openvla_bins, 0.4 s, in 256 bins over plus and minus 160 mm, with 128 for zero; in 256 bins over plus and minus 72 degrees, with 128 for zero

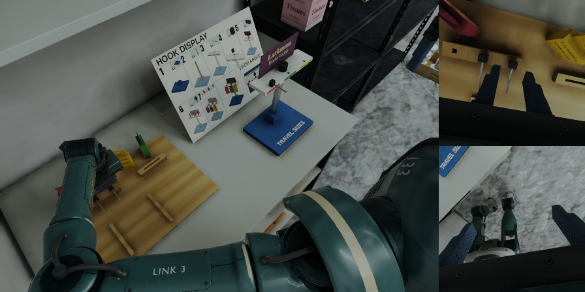R 474 -190 593, 2 58 81, 96 -24 15, 110. L -316 104 763, -15 43 89, 72 -58 39, 34. Base. Camera 756, -2 -58 -81

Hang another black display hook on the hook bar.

128 128 128 128 128 128 255 127 131 132 128 128 128 79 128 128 128
